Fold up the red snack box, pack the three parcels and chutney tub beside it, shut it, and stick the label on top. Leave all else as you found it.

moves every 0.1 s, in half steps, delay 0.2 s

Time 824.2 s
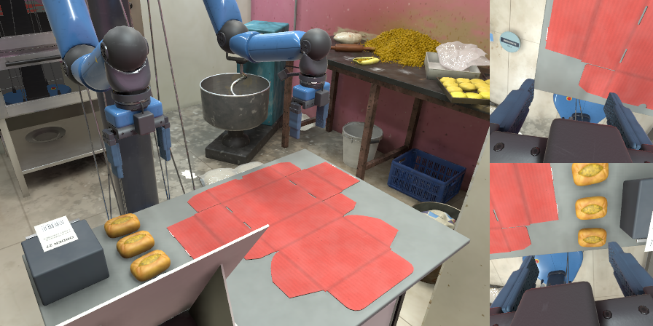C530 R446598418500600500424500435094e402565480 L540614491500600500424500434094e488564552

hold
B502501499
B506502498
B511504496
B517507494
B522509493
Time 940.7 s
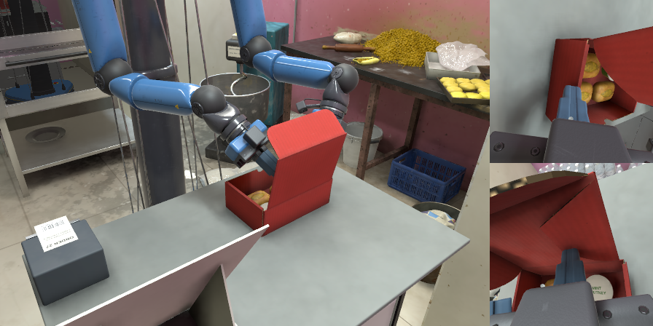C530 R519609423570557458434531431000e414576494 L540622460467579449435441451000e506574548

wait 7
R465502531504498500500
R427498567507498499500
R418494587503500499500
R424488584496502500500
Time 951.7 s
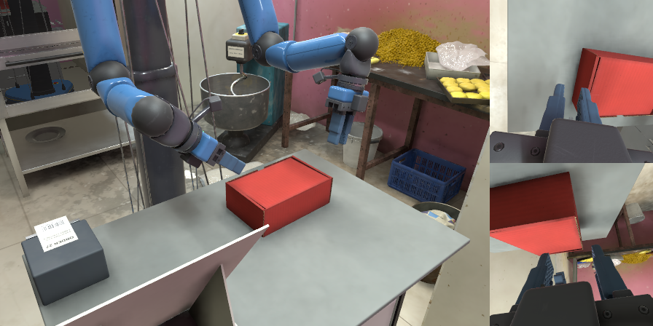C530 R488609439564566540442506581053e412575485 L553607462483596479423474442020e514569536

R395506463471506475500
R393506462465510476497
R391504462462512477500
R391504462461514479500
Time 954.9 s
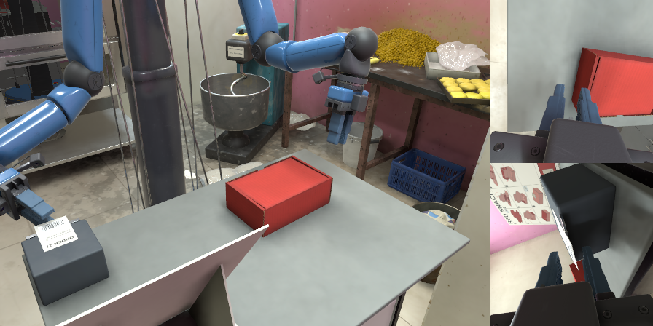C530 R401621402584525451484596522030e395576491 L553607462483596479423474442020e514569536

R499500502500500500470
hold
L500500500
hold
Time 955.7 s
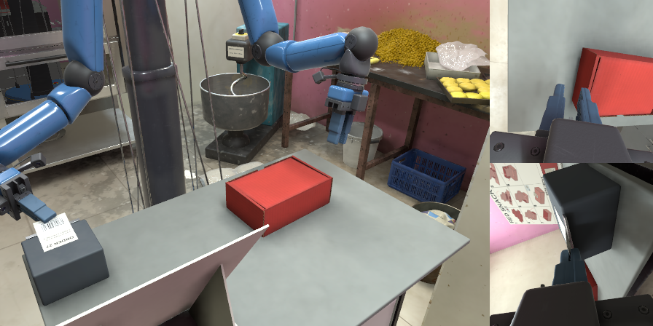C530 R401620402584524451484596521000e395576491 L553607463483596479423474442020e514569536

R504482500510500508500
R517458498518500512500
R557454492518500512500
R596466487514498512500
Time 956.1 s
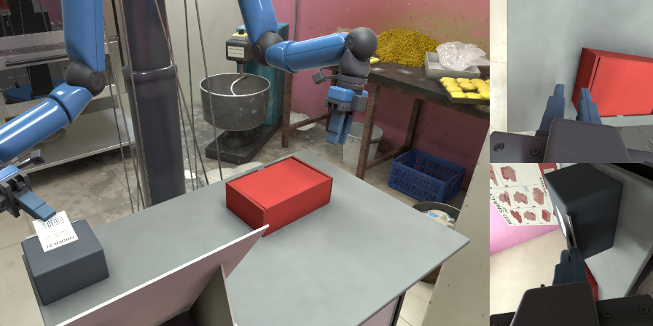C530 R402617402583529452482595525000e396576492 L553607462483596479423474442020e514569536

R617478487511498509500
R622486485510498508500
R624492482510498508500
R623492481509498505500
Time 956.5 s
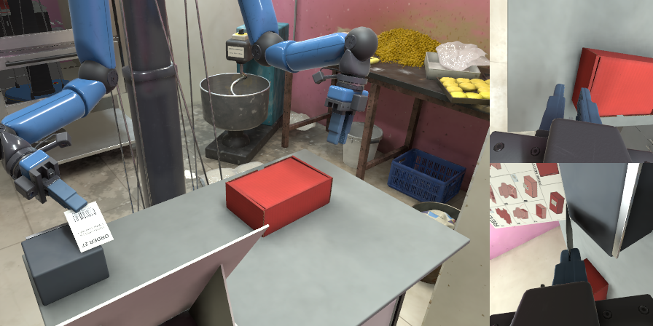C530 R423611399581541457474590535000e402577498 L553607463483596479423474442020e514569536

R622490483509498505500
R623492488508500507500
R622492506508500507500
R617492528507498504500
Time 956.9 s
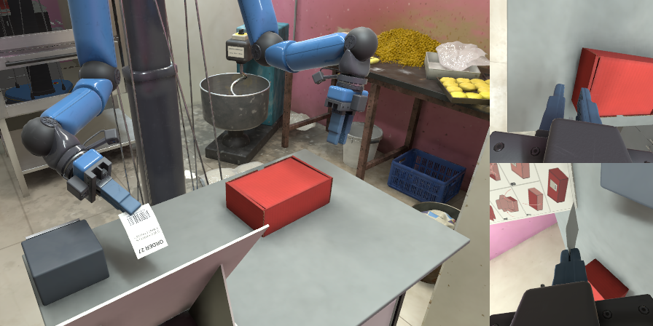C530 R450609395579548461469585541000e403577498 L553607462483596479423474442020e514569536

R601494561
R589496588
R580496599
R577496600 L494498499501500498500
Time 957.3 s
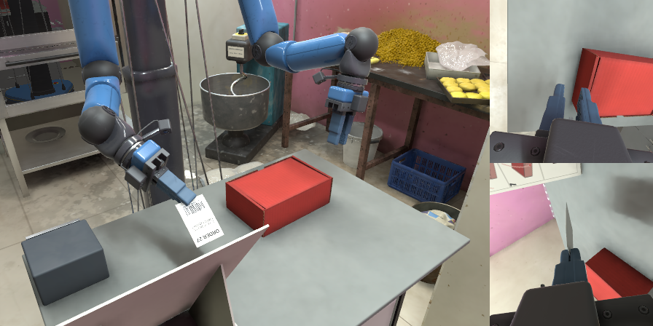C530 R474608403577552464466583545000e404577499 L553607462483596479423474442020e514569536

R578498598 L470502476503500495500
R580500599 L446506454507500492500
R578500598 L434506445507500492500
R577502593 L432504442507500492500
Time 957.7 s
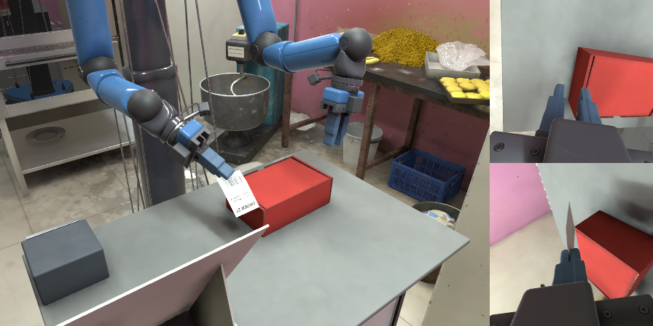C530 R490607422577551463466583544000e398577509 L551607460485597480423476441020e513569535

R561524579494500494500 L432504444508500490500
R544544561489500491500 L433506447508500490500
R521552537489498491500 L435510448506498489500
R506546515490498490500 L437518449507498488500
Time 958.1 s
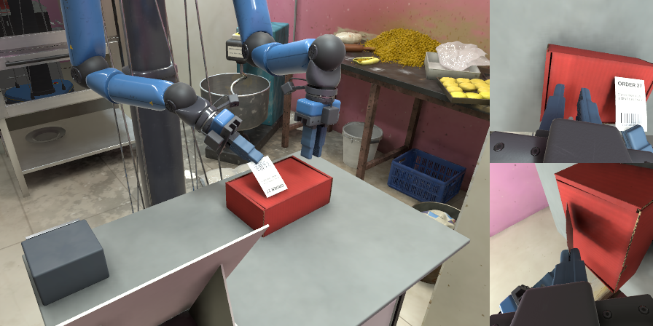C530 R507610443578548461468585542000e393576508 L534609447493599486421486440020e508567528

R500528504 L440532451509500487500
R499510502 L448542458509500487500
L470528476507500492500
hold
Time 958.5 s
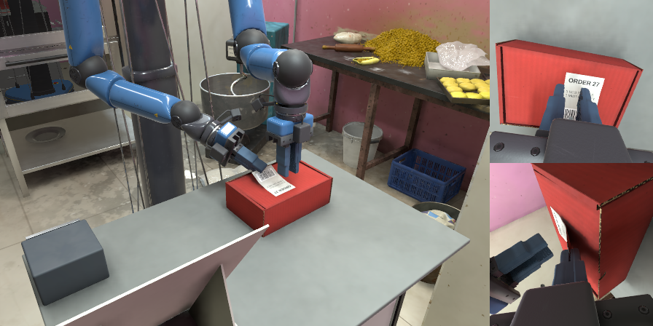C530 R509618446581542459473589536000e392576508 L522613437501600492421496439020e502563519

L502500501
L501500503
hold
hold
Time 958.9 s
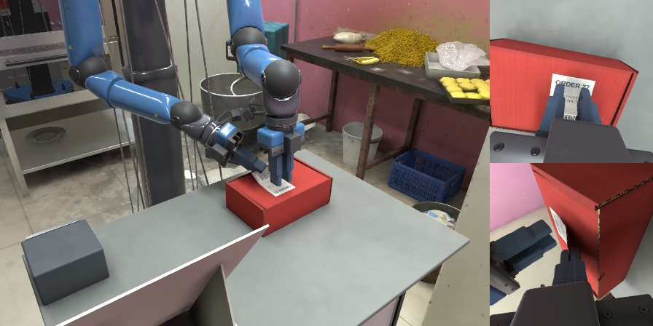C530 R508618446581542459472589536000e392576508 L518617434504600495421500439020e500562515

L500510500
L500522500
L500528500
R500500500498500499514 L500524500
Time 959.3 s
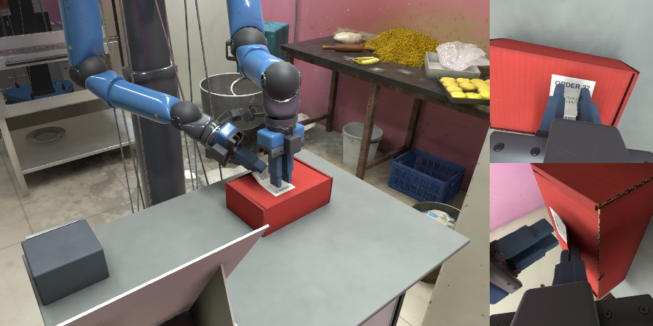C530 R508618447581542459472589536000e392576508 L518619434504600495421500439020e500562516

L500516500
hold
hold
hold
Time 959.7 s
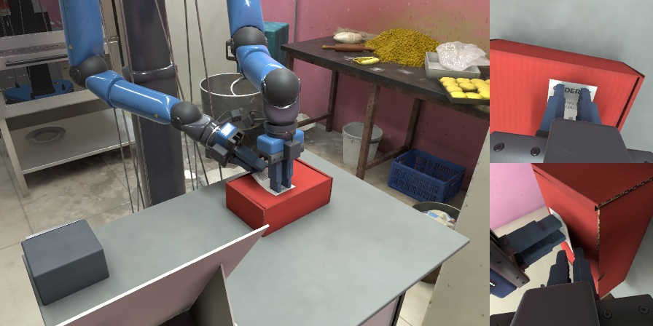C530 R508618447581541459473589536014e392576508 L518621434504600494421500439020e500561515

hold
R500498500502500501500
R489494512503500504500
R473488519506500506503
R452482501511500509500
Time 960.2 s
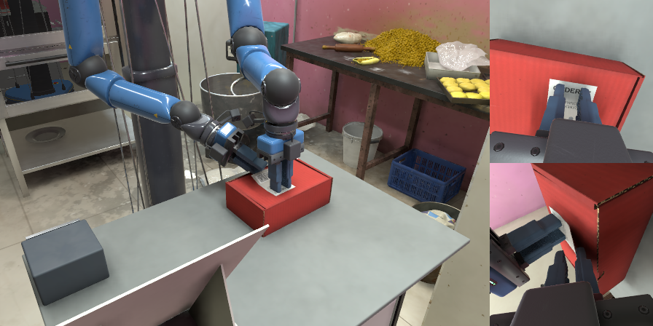C530 R508618447581541459473589536014e392576508 L518621434504600495421500439020e500561515

R437480474515500510507
R431480455516500513500
R431480443517500514504 L499512502
R431478439517500514500 L497502505
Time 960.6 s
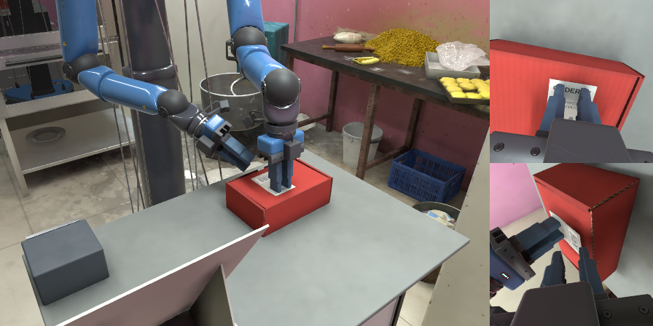C530 R498614447578549462467584543021e386575513 L518621434504600494421500439020e500561515

R431478439517500514505 L494494511
R428480440517500514500 L483492523
R432480444517500514500 L474494534
R457486467 L480508528
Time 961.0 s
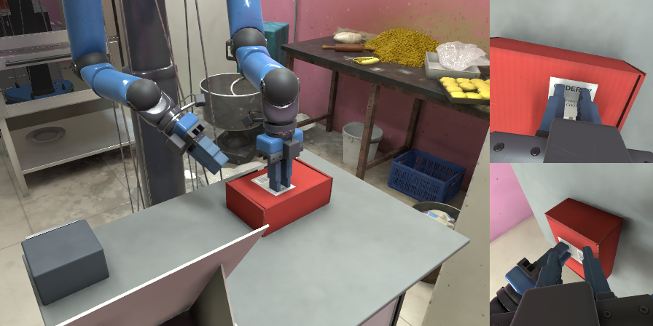C530 R483609435573561470459574553030e392575517 L517621435504600495421500439020e500562516

R485496490503502504500 L492518510
R499502497 L499514502
hold
L498500504
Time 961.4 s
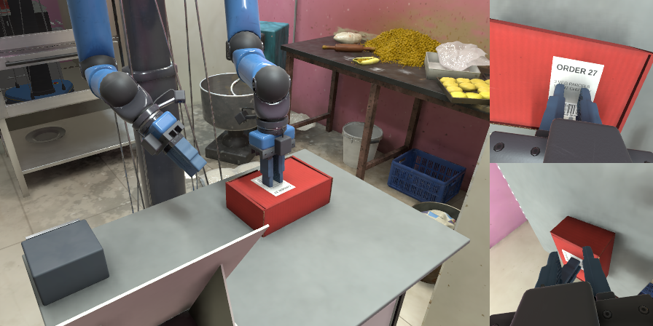C530 R473606428569568475455568558030e397576513 L514622440504600494421500439020e498565521

L492492510
L481490522
L473494536
L480508528
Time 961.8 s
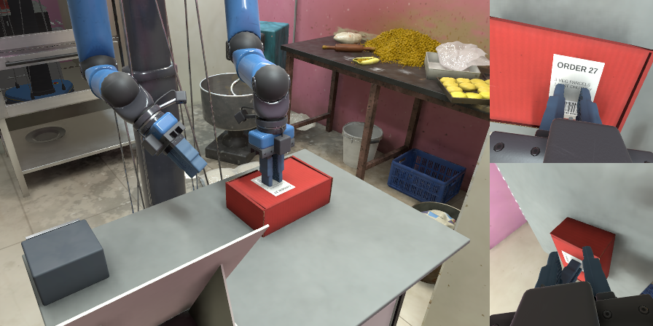C530 R473607427569568475455567559030e397576513 L513621440504600495421500439020e497566522

L492518510
R500500500 L500514500
hold
hold
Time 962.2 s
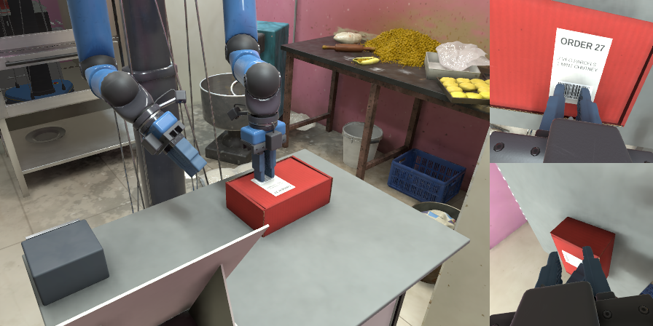C530 R473606428569568475455567559030e397576513 L509622445504600494421500439020e495569527

hold
hold
hold
hold
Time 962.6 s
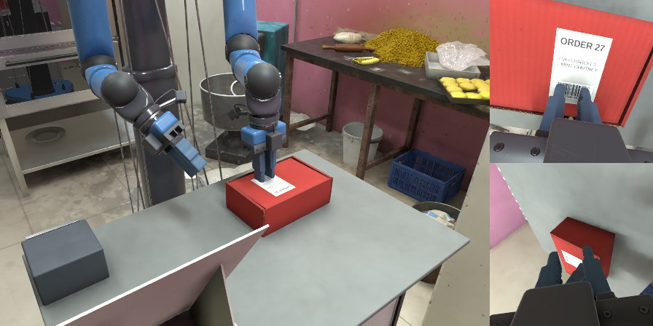C530 R473607428569568475455567559030e397576513 L509622445504600495421500439020e496569527

hold
R502500496
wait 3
R501500498500500500540 L502478501500500500519
R501500498500500500540 L509450505498500499538
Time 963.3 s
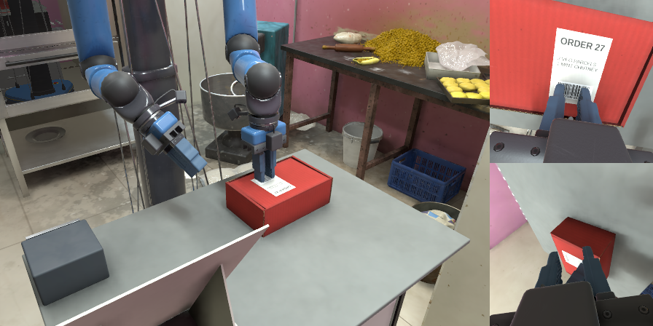C530 R473607427569568475455567559030e397576513 L509622445504600495421500439020e496569527

R501500498500500500540 L529440518496500498500
R502500501500500500540 L550450537497500496540
R501500503500500500540 L567468548496500495534
R501498503500500500537 L576486553494500494529
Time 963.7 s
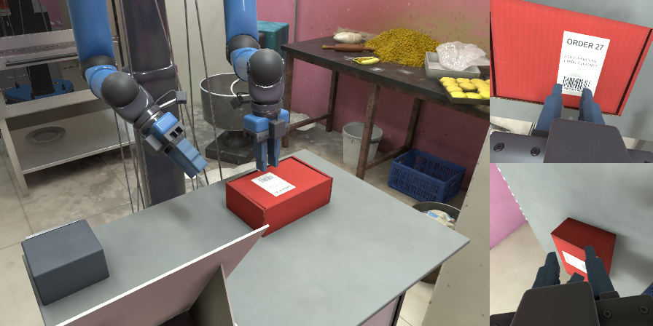C530 R473607427569568475455567559036e397576513 L511615446504600494421500439025e496569529

L578494557494500494500
R500500500 L576494556496500495510
L576494553496500495500
L576494553494500494509
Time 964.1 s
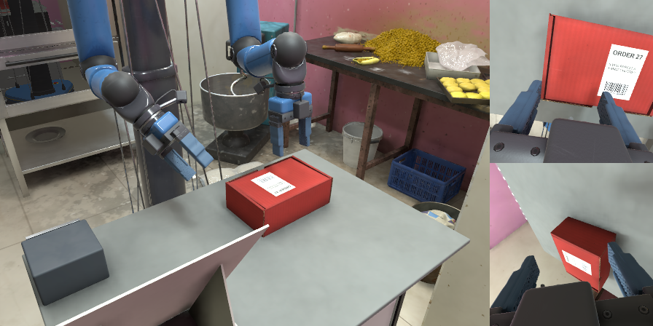C530 R474607427569568475455567559093e397576513 L526609457508599490421500439076e499572538

L577494554494500494500
L570494550496500495500
L542496532
L515498510
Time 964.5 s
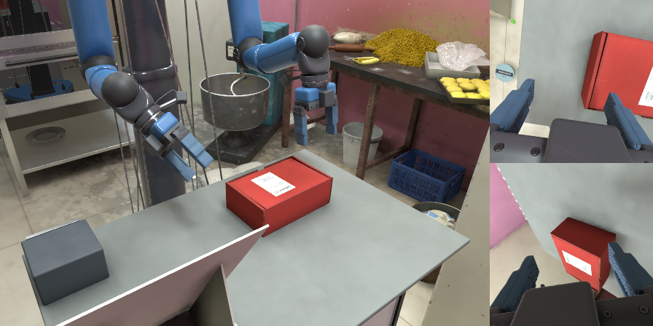C530 R474607427569568475455567559094e397576513 L545608470511598484421499439094e501574546

hold
hold
hold
hold
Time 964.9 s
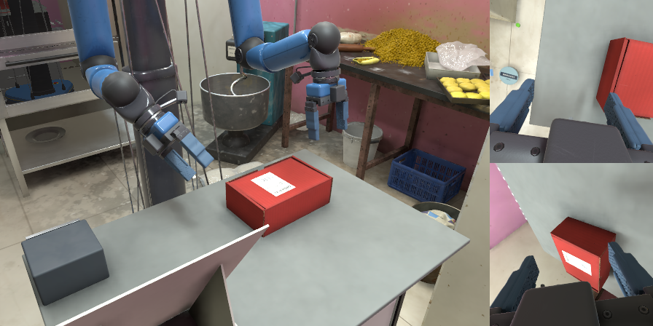C530 R474607427569568475455567559094e397576513 L551607474512598484421500439094e502575547

R499498502
R498498504 L500500500498500499500
hold
hold
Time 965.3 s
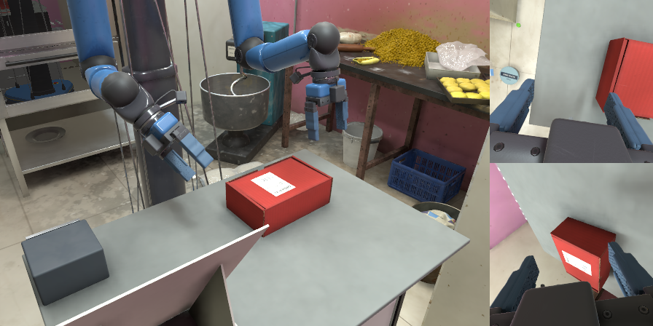C530 R473607427569568475455567559094e397576513 L551607474512598484421500439094e502575547

R500500500
hold
hold
hold
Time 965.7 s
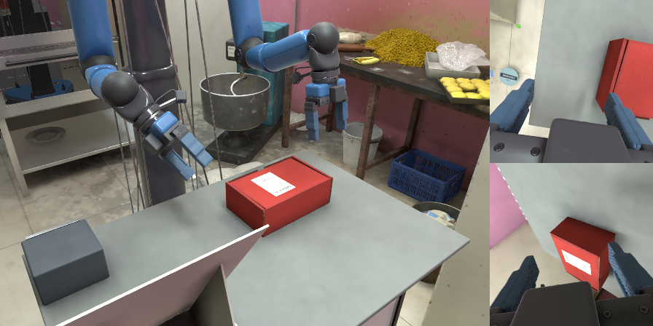C530 R473607428569568475455567559094e397576513 L551607474513598483421500439094e502575548

hold
hold
hold
hold
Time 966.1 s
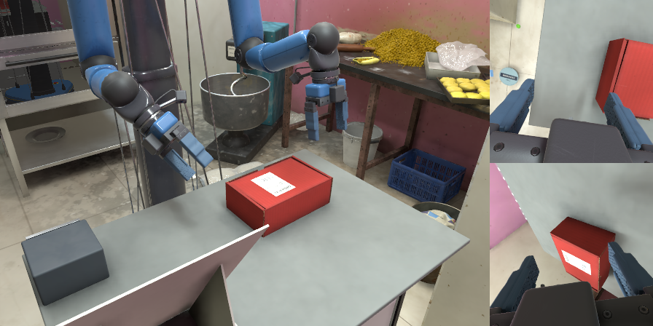C530 R473607428569568475455567559094e397576513 L551607474513598483421500439094e502575548

hold
hold
hold
hold
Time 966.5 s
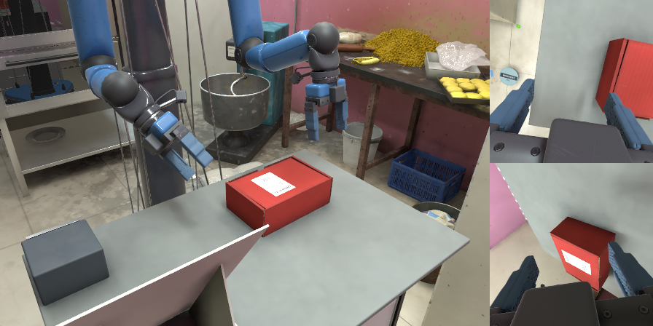C530 R473607428569568475455567559094e397576513 L551607474513598483421500439094e502575548

done
